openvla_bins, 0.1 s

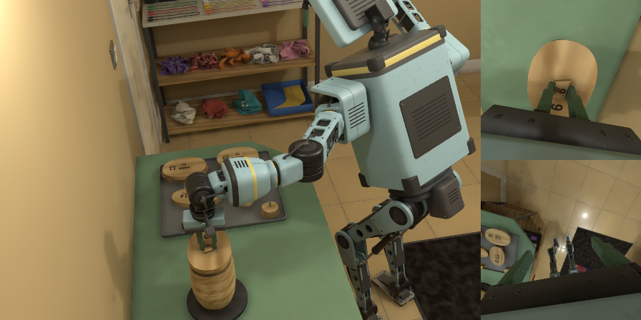R 307 -562 2207, 8 79 61, 79 -42 44, 110. L -91 241 1573, 8 79 61, -100 9 1, 25. Base. Camera 1395, -8 -79 -61

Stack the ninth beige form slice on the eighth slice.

128 128 128 128 128 128 255 128 131 129 128 128 128 0 128 128 128
